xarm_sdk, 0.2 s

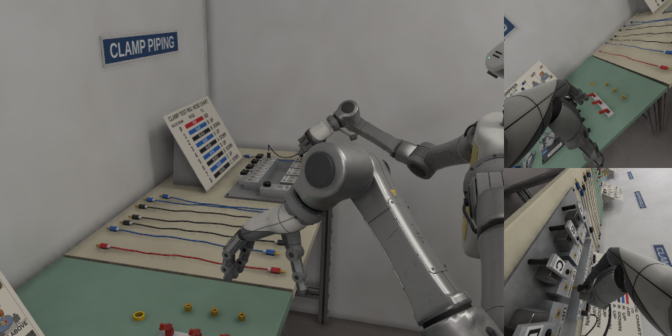R 733 -493 949, 71 -10 -70, 18 98 5, 0, tips 16 38 134, 18 60 136, 7 49 68, -11 47 60. L 403 528 1052, 0 0 -100, -100 0 0, 104, tips 9 10 133, 25 -112 135, 7 -113 135, -11 -113 131. Base. Camera 120 1146 1469, 43 -85 -32, -89 -45 -1
right.set_servo_cartesian([733.2, -493.1, 949.3, 176.0, 45.4, 166.6])
right.set_gripper_position(2)
right.move_thumb(16.5, 38.0, 134.2)
right.move_index(17.5, 60.2, 135.8)
right.move_middle(7.2, 48.6, 67.7)
right.move_ring(-11.0, 46.6, 60.0)
left.set_servo_cartesian([402.7, 527.9, 1052.3, 179.9, 0.0, -90.0])
left.set_gripper_position(850)
left.move_thumb(8.8, 9.9, 133.1)
left.move_index(24.9, -112.4, 134.8)
left.move_middle(6.5, -112.6, 135.3)
left.move_ring(-11.3, -113.2, 131.3)
base.move(0.0, 0.0, 0.0)

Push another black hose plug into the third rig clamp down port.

right.set_servo_cartesian([733.5, -493.4, 946.0, 176.1, 45.6, 166.7])
right.set_gripper_position(0)
right.move_thumb(20.5, 74.9, 116.2)
right.move_index(25.4, 22.5, 114.2)
right.move_middle(7.2, 48.0, 68.0)
right.move_ring(-11.0, 46.0, 60.2)
left.set_servo_cartesian([402.7, 528.0, 1052.2, 179.9, -0.1, -90.0])
